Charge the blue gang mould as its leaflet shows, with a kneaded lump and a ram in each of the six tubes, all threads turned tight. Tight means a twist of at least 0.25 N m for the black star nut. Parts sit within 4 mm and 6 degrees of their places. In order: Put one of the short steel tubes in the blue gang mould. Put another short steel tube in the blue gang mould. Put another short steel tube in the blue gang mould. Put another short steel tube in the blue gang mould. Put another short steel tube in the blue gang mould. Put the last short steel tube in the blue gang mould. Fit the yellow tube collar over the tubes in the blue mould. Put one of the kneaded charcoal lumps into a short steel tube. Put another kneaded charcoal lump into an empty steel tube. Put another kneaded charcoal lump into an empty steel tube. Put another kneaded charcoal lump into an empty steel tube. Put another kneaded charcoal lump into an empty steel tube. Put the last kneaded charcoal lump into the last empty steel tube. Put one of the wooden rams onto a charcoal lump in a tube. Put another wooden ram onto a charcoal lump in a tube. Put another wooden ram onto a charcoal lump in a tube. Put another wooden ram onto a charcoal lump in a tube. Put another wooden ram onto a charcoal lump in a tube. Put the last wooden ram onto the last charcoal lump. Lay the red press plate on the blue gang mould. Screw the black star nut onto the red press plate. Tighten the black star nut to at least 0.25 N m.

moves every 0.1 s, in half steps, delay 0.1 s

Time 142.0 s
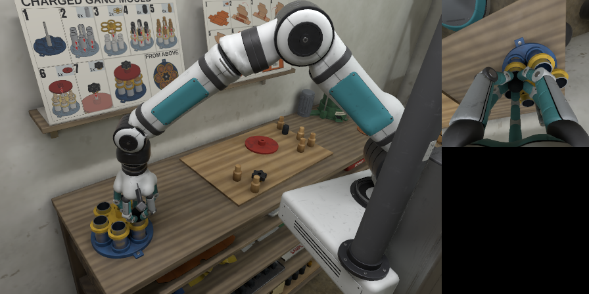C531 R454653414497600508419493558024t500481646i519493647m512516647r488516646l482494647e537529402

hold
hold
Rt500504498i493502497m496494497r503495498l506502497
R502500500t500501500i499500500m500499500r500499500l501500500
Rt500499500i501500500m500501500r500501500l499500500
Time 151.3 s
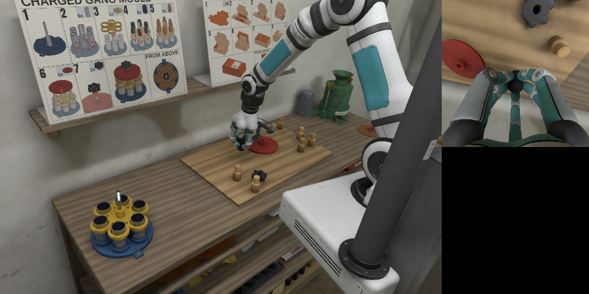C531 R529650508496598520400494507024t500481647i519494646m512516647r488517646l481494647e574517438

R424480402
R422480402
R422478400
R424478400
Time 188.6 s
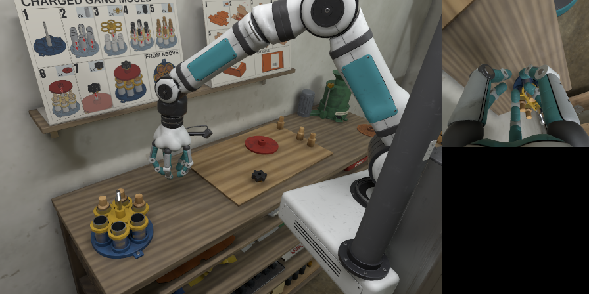C531 R476639447499600498430498429033t500475646i524492646m515520647r486520646l476492646e554518416

R603506582500508500500
R603506582502508500500
R603504582502510498500
R601504582502510498500
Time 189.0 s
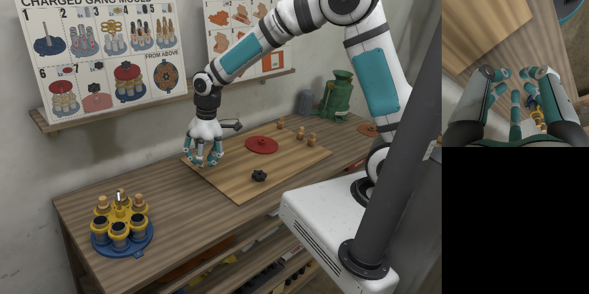C531 R501641467499600498425498434034t500475647i524492646m515520647r485520646l476492646e567513423

R601506582502508500500
R603506582502508500500
R603506582502510498500
R603504584502510498500
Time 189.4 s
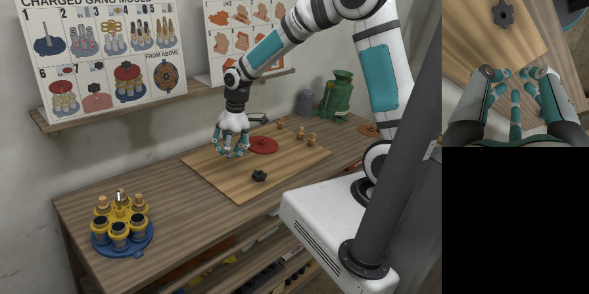C531 R523642485499600498421498439034t500475647i524492646m515520647r485520646l476492646e575512429

R603504584502508498500
R603506582502508500500
R603506582502508500500
R603504582502508498500
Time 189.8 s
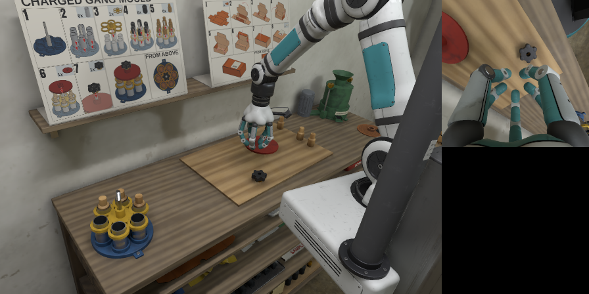C531 R545644502499600499417499444034t500475647i524492646m515520647r485520646l476492646e582514437

R601504582502510498500
R601506582502510500500
R603506582502508500500
R603506582502508498500
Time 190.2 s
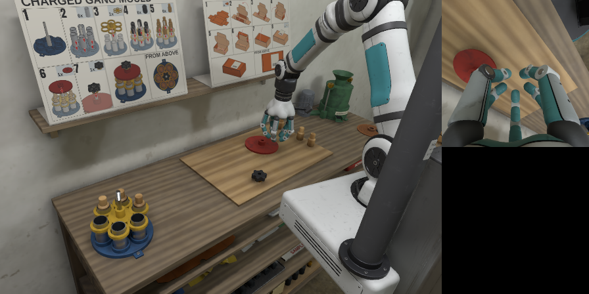C531 R567645520499600499413499450034t500475647i524492646m515520647r485520646l476492646e590518446

R603506582502508498500
R601506582502508498500
R601506582502508500500
R597508579502508500500
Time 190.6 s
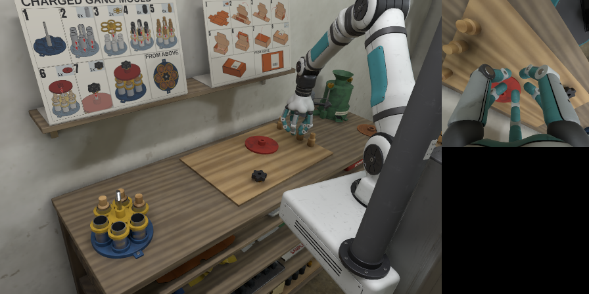C531 R590647538500600500411500455034t500475647i524492646m515520647r485520646l476492646e598526457

R590512571
R573514558502504498500
R556516544
R536520529
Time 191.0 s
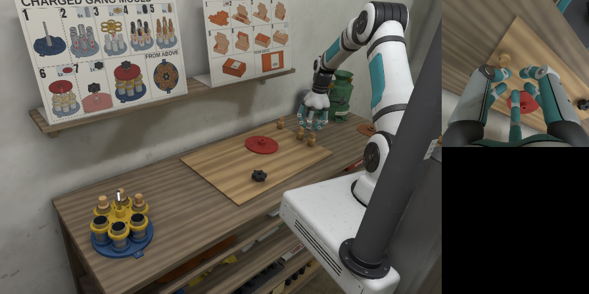C531 R606650551500600500409500459034t500475647i524492646m515520647r485520646l476492646e604533464

R521522516
R508514505
hold
R500498496500500500500
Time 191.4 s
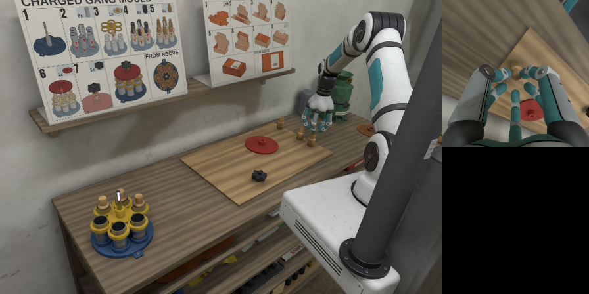C531 R612654556500600500409500459034t500475647i524492646m515520647r485520646l476492646e606539468

hold
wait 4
R498498498
hold
hold
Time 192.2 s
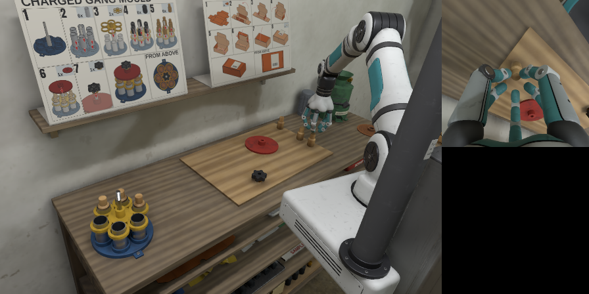C531 R612654556500600500409500459034t500475647i524492646m515520647r485520646l476492646e606539468

hold
R500514496
R498532494
R498538496
R500532498
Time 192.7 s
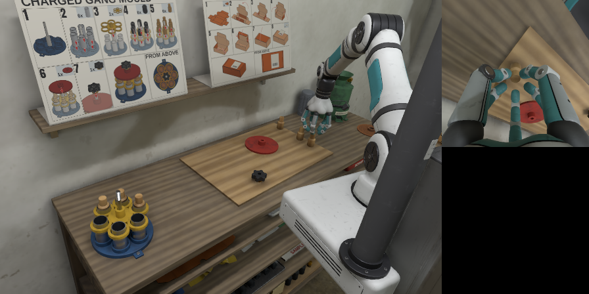C531 R611659555500600500409500459034t500475647i524492646m515520647r485520646l476492646e606541470

R500518498
hold
hold
hold
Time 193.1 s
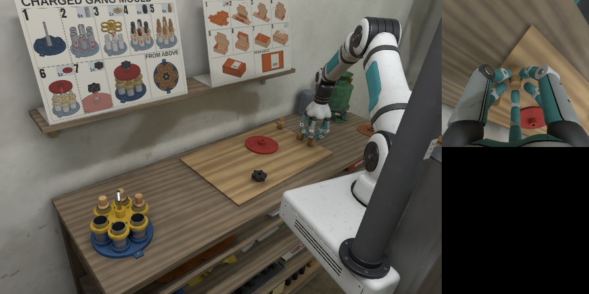C531 R611662555500600500409500459034t500475647i524492646m515520647r485520646l476492646e606542471

Rt500502499i499500500m499499500r500499500l501500500
R500500498t500506499i495501500m497496500r503496500l504501500
Rt500509500i492502500m495493500r505494500l507502500
Rt500511500i490503500m494491500r506491500l510503500
Rt500506500i494502500m496495500r504495500l506502500
Rt500503498i494502497m496495497r504495497l506502497
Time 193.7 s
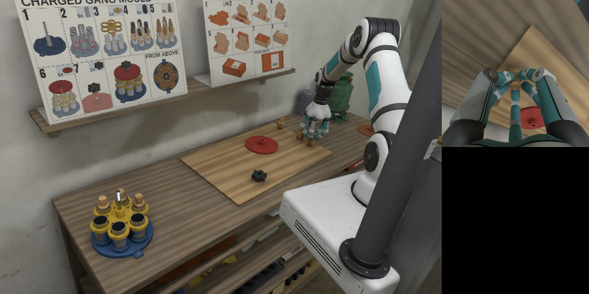C531 R611662555500600500409500459018t500484647i517494647m510514647r490514647l483494647e606542471

Rt500506496i491503495m494491494r506492494l508503495
R500496496t500508495i489504493m492489492r507490493l510503494
R489484489i490504494m493490493r506491494l509503495
R474470476
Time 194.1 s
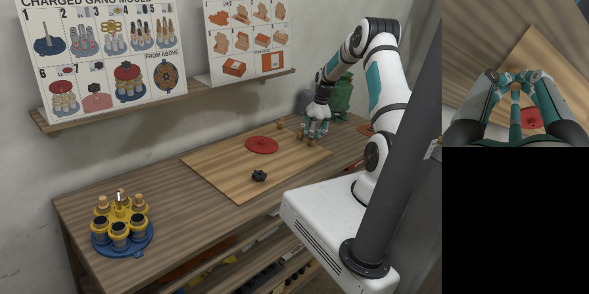C531 R611662555500600500409500459016t500484646i515495646m510513646r490513646l485495646e606542471

R446466454i491503495m494491494
R421472436r507492495
R404476425500502500500
R397480422500504500500
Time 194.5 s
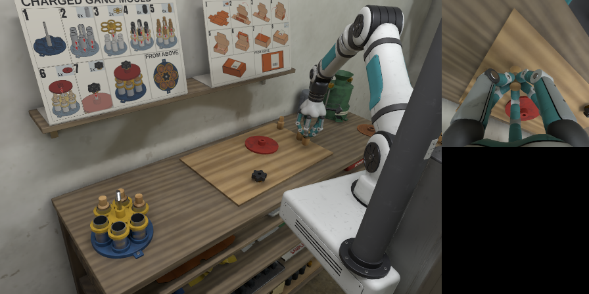C531 R600657547500600500409500459016t500484646i515495646m509513646r490513646l485495646e601533464

R393482420500506500500
R393482422498506502500
R393482422498506502500
R393482422
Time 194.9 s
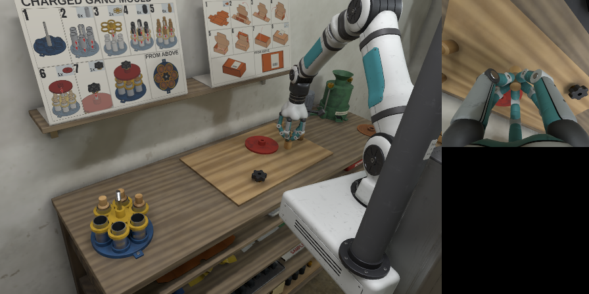C531 R574652528500600500407500463016t500484646i515495646m510513646r490513646l485495646e589522451

R395482422500504500500
R396482424498506500500
R396482424498506502500
R394482424500506502500
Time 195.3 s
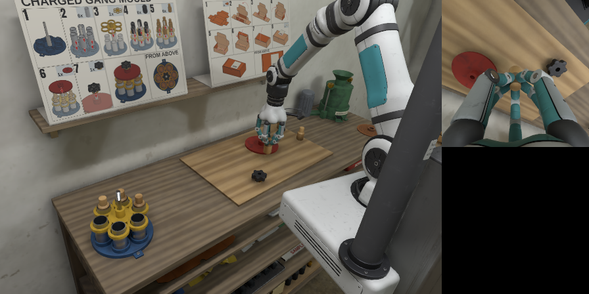C531 R550649512501600500406501467016t500484646i515495646m510513646r490513646l485495646e580517442

R393482422500506502500
R395482422498506502500
R396482424498506500500
R396482424498506500500
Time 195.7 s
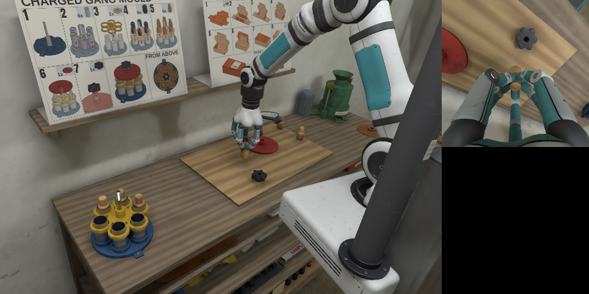C531 R527645496501600501404501471016t500484646i515495646m510513646r490513646l485495646e571515433

R395482422498504502500
R396480424500504502500
R396482424500506502500
R396482424498506502500
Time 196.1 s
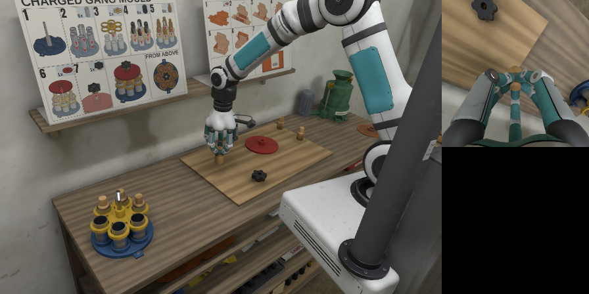C531 R506642482501600501403501474016t500484646i515495646m510513646r490513646l485495646e565516428

R398482424498506502500
R396482424500506502500
R395482422500504502500
R395482422498504500500
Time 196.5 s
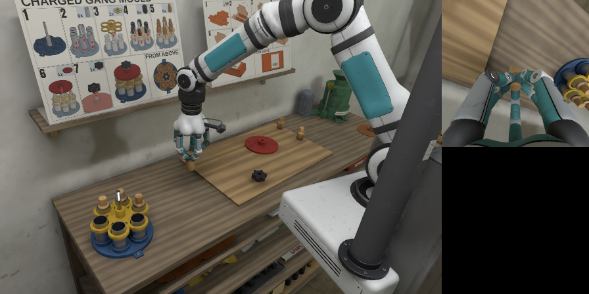C531 R482639466500600501402501479016t500484646i515495646m510513646r490513646l485495646e555519423

R396482424498506500500
R396482424498506502500
R398482424500506502500
R397482422500506502500
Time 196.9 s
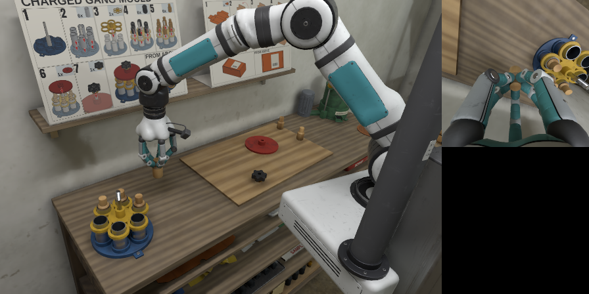C531 R458635449501600500402501483016t500484646i515495646m510513646r490513646l485495646e544526418

R401482416500504502500
R409486411498504502500
R434494403
R460502399500502502500
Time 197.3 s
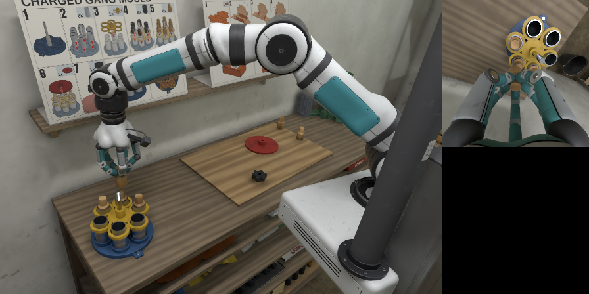C531 R436632432501600500401501486016t500484646i515495646m510513646r490513646l485495646e531538411

R483512409
R498522428
R503530458
R503530482
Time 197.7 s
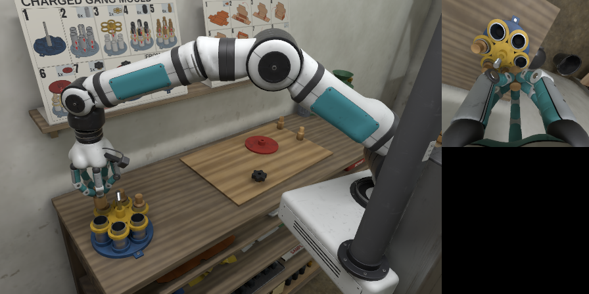C531 R430636412500600501401500487016t500484646i515495646m510513646r490513646l485495646e527542402

R504520496
hold
Ri492502495r507492494l508502495
hold
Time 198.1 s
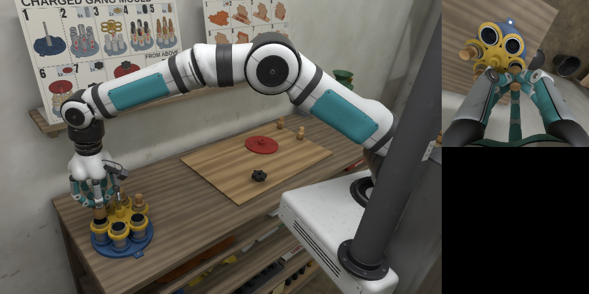C531 R430640411500600500401500487016t500484646i515495646m510513646r490513646l485495646e526543402

hold
hold
R504498500
R506496500
hold
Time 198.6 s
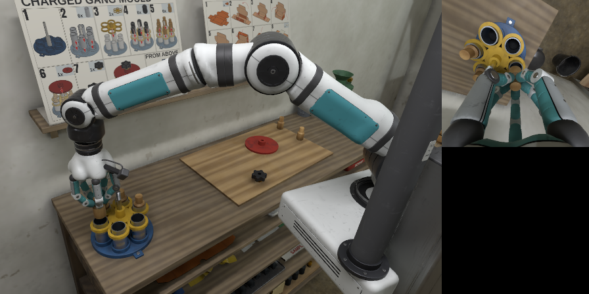C531 R430640411500600500401500487016t500484646i515494646m510513646r491513646l485495645e527543402

hold
hold
hold
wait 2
R502508498498500500500t500508495m494491494r506492495l507501497
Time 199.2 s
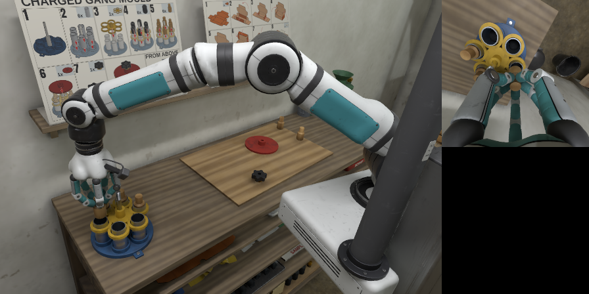C531 R430640411500600500401500487016t500484646i515494646m510513646r491513646l485495645e527543402

R502518496
R502520498
R502516498
R504522500
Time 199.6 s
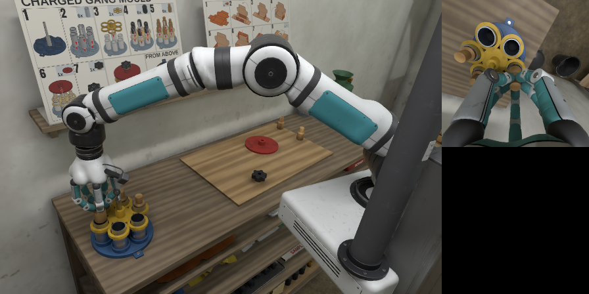C531 R430644410500600499401500487016t500484646i515494645m510512646r490513646l485494645e526545403

R504530500
R504528500
R504520498
hold
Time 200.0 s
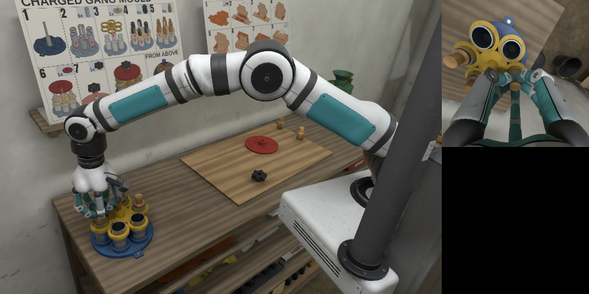C531 R430650410500600499401500487016t500484646i515494645m510512646r490513646l485494645e524547403

R504502500
R502498500
hold
Rt500507497i494502497m496493496r505494496l506502497
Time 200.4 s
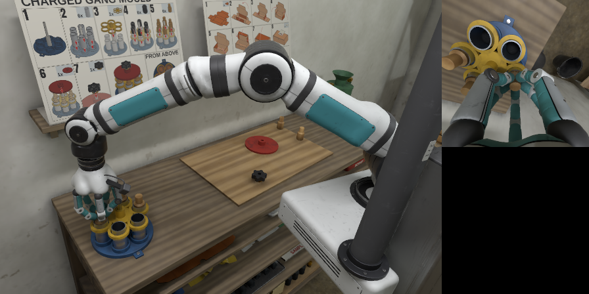C531 R430651410500600499401500487016t500484646i515494645m510512646r490513646l485494645e524547403

Rt500502499i498501499m499498499r502498499l502501499
R504498500t500499500i501500500m500501500r500501500l499500500
hold
Rt500499500m500501500r499501500l499499500
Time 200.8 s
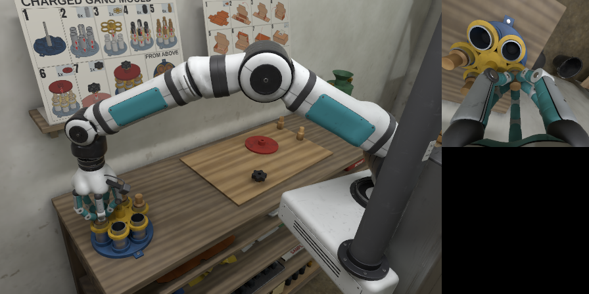C531 R430651410500600499401500487019t500482646i517494646m511514646r490514646l483494646e524547403

Ri501500500l499499500
R502494498t500497500i503499500m502502500r498502500l497499500
R504476500t500493500i507498500m505506500r496506500l493498500
R506452504t500491500i508498500m506508500r495507500l492498500
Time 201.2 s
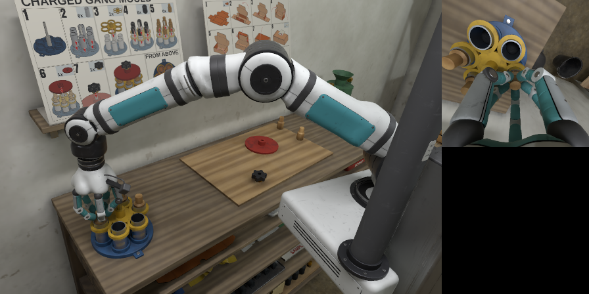C531 R430649410500600499401500487024t500479646i519493646m512516646r488516646l481493646e524547403

R517424517i507498500r496506500
R531406532i505499501r497504501l496499501
R551414556
R569436579502500500500l498500501
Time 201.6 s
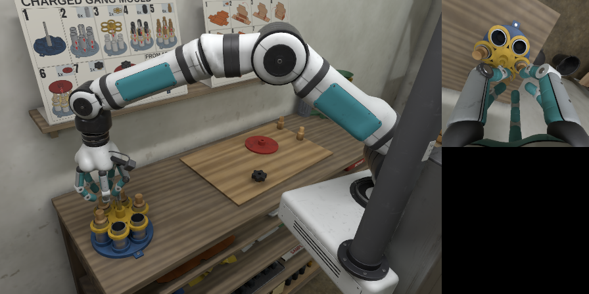C531 R436632417499600499401499487039t500473646i526491646m517522646r484522647l474491646e532535405

R582464592504498502500
R586486597504496502500
R586502597506496502500
R586510597508496503500
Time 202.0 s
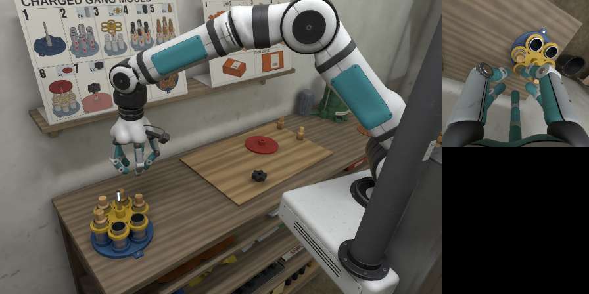C531 R452628435498600502401498485039t500472646i526491647m517522646r484522647l473491647e543525410

R586512597508496503500
R586512599508496503500
R586512599508496503500
R586512597508496503500
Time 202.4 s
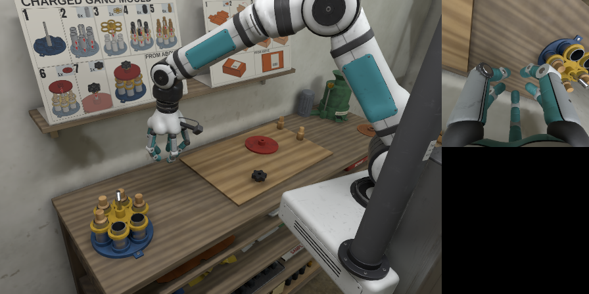C531 R470631457495600507402496482039t500472646i526491647m517522646r484522647l473491647e553518416

R586512597506498504500
R586514597506496504500
R586512597508496503500
R588512597508496503500
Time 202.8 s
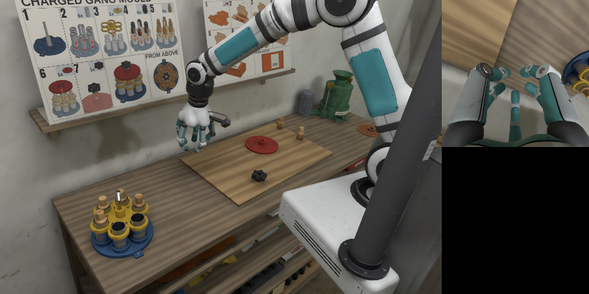C531 R491635481491599512402494479039t500472646i526491647m517522646r484522647l473491647e564514423

R586512597508496503500
R586512597508496503500
R586512597508498503500
R586512599508498503500
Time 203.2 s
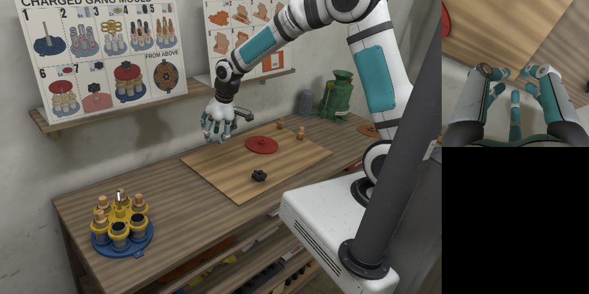C531 R507637499489598516403493476039t500472646i526491647m517522646r484522647l473491647e569514429

R586512597508496503500
R586512597506496504500
R586512597506496504500
R588514597508496503500
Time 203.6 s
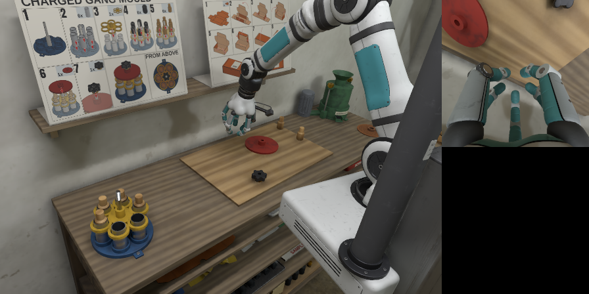C531 R526640521485597520404491473039t500472646i526491647m517522646r484522647l473491647e575516438

R586514597508496505500
R586512597508496505500
R586512597508496503500
R588512597506498504500
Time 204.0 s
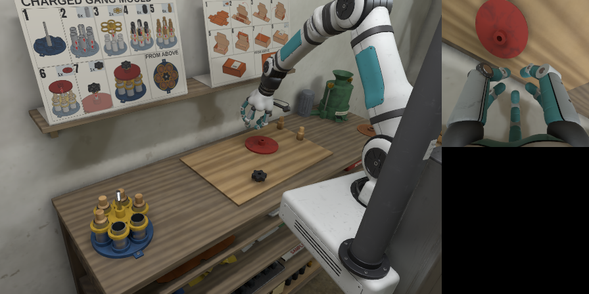C531 R547644545481595525406489468039t500472646i526491647m517522646r484522647l473491647e584523451

R586512597506498504500
R586512599508496505500
R586514597508496505500
R586514595506496504500
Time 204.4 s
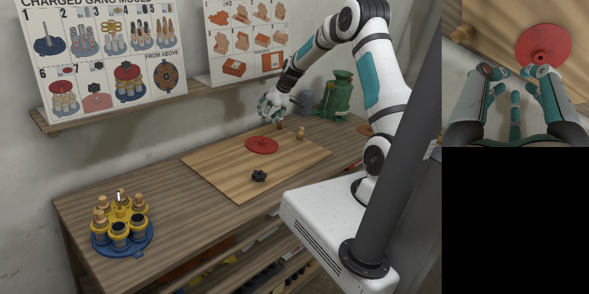C531 R565647566477593529407487465039t500472646i526491647m517522646r484522647l473491647e592533463

R582514592506498504500
R575514586506498504500
R562516571
R548516554
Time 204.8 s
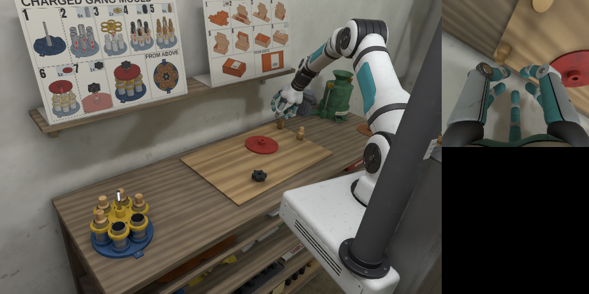C531 R582651585474591531408486463039t500472646i526491647m517522646r484522647l473491647e600548474

R531520534
R518522519
R507514507
hold
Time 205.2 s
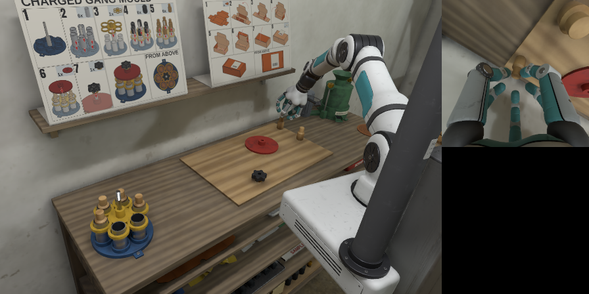C531 R586655590474591531408487463039t500472646i526491647m517522646r484522647l473491647e602555478

hold
hold
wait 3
R500498496
hold
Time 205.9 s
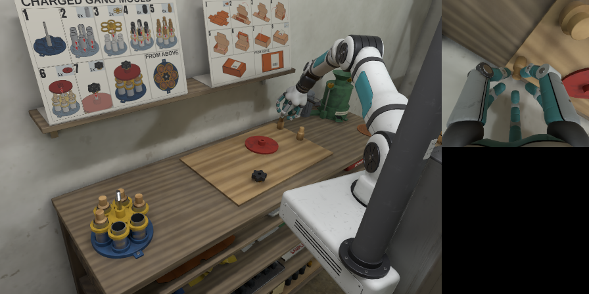C531 R586655590474591532408487463039t500472646i526491647m517522646r484522647l473491647e602555478

hold
hold
R494516500
R488532505
R490538505
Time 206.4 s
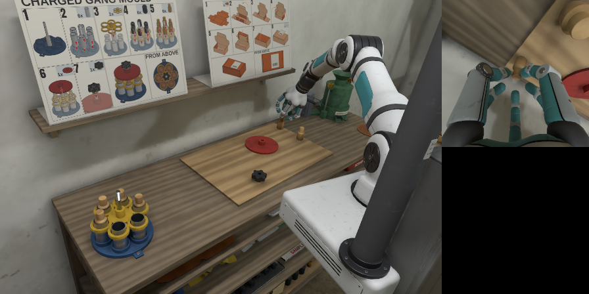C531 R585658591474591531408487463039t500472646i526491647m517522646r484522647l473491647e601558479

R494530502
R498516500
R500504498
hold
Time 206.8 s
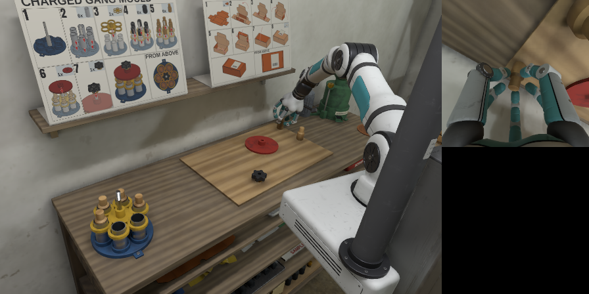C531 R584664592474591532408487463039t500472646i526491647m517522646r484522647l473491647e601561480

hold
Rt500501500i499501500m499499500r501498500l502501500
Rt500504500i495502500m497496500r504495500l505502500
Rt500508500i492503500m495494500r506493500l508503500
Rt500510500i489503500m493492500r507491500l510503500
Rt500511501i489504500m493491500r507491500l511504500
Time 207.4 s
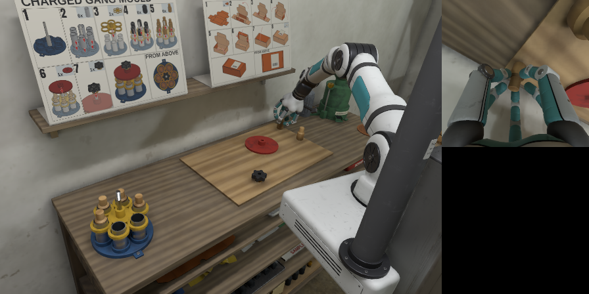C531 R584664592474591532408487463029t500478646i522493647m514518647r487517647l478493647e601561480

Ri494502500m495494500r504495500l506502500
Rt500501500i499500499m497495500r500499499l500500499
Rt500503498i493502496m498497498r504492496l507502496
Rt500507496i489503494m495494495r507488493l513503494
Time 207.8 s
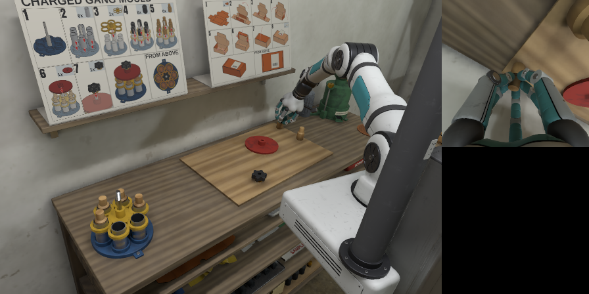C531 R584663592474591532408487463018t500484648i518495648m509513648r490516649l481494649e601561480

Rt500510495i485505493m493491493r510485491l517505492
Rt500510494i484505492m493490493r510485491l517505491
Ri483505491
Ri484505491
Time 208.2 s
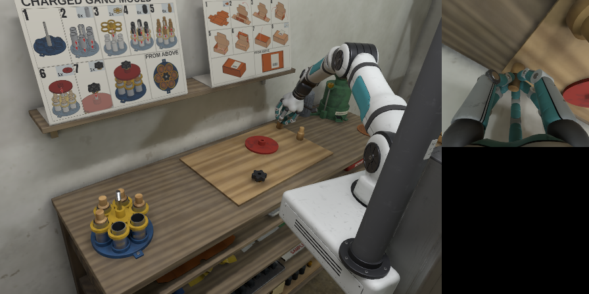C531 R584663591474591532408487463016t500484647i518494648m509512646r491514648l483494648e601561480

Rl515505492
hold
R498498498
R491486487
R480472472
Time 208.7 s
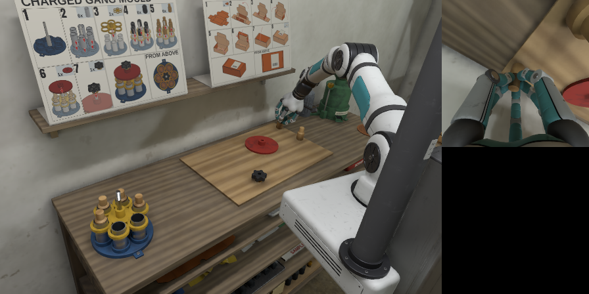C531 R584663591474591531408487463016t500484647i518494648m509512646r491514648l483495648e601561480

R459466443t500510495i489504494m492491493r507486491
R443470418
R430474401
R425478394498500498500
